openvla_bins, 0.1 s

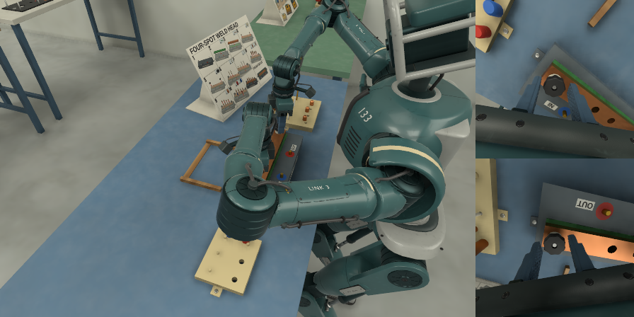R 141 -112 1062, 1 73 68, 8 68 -73, 42. L 50 52 882, 1 74 68, -9 -67 74, 42. Base. Camera 736, -1 -74 -68

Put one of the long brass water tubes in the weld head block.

129 119 124 128 125 125 46 127 124 118 128 125 125 82 128 128 128
